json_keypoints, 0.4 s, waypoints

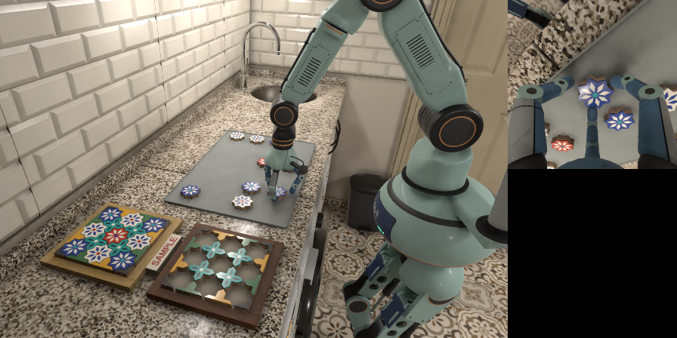R 396 -49 24, -1 -1 -100, 100 10 -1, 61, tips 0 -39 146, 34 19 147, -34 19 147. Base. Camera 485 795 596, -1 -86 -51, -100 0 3
{"arm": {"points": [396.8, -48.5, 143.9, 355.1, -53.3, 24.3, 436.2, -45.3, 23.5], "thumb": [0.0, -38.7, 146.3], "index": [33.6, 19.5, 146.7], "middle": [-33.5, 19.3, 146.7]}, "base": [0.0, 0.0, 0.000]}

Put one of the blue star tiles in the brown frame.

{"arm": {"points": [396.8, -48.6, 143.7, 358.9, -53.0, 24.0, 432.9, -45.7, 23.4], "thumb": [0.0, -33.7, 146.3], "index": [28.6, 16.5, 146.7], "middle": [-28.5, 16.3, 146.7]}, "base": [-0.1, 0.1, 0.000]}
